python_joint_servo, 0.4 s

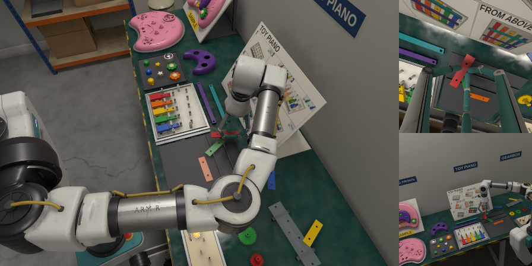R joints 92 26 -83 75 -89 95 -21, 600 -44 49, -11 6 -99, -36 -93 -2, 13, tips 0 -17 199, 7 9 198, -5 9 197. Torso joints 256. Base. Camera 304 -490 812, 22 54 -82, 90 -44 -5
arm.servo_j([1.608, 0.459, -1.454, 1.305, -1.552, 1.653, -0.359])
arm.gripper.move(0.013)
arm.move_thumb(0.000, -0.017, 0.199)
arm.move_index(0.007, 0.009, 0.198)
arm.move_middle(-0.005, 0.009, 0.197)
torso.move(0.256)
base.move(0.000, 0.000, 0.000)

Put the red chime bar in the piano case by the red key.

arm.servo_j([1.634, 0.187, -1.463, 1.204, -1.595, 1.618, -0.276])
arm.gripper.move(0.000)
arm.move_thumb(0.000, -0.007, 0.196)
arm.move_index(0.004, 0.002, 0.196)
arm.move_middle(-0.002, 0.001, 0.195)
